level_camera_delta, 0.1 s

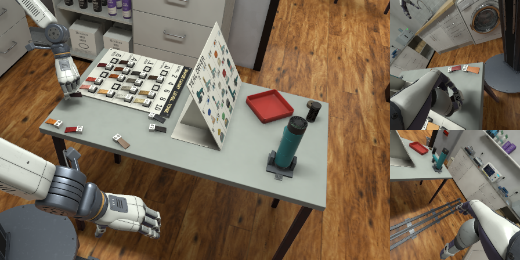R -82 740 398, 0 100 0, 96 0 27, 96, tips 15 -12 123, 21 106 124, 4 106 125, -13 107 122, -28 104 102. L -402 964 1067, 0 100 0, -39 0 92, 11, tips 15 -29 124, 15 -65 125, 7 -44 66, -10 -40 58, -21 -39 53. Base. Camera 1827, 7 72 69, 100 -9 0

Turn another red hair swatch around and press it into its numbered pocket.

R501500500 L518493540500461500489t501487496i502511497m500500498r499499500l500499498 B500500500
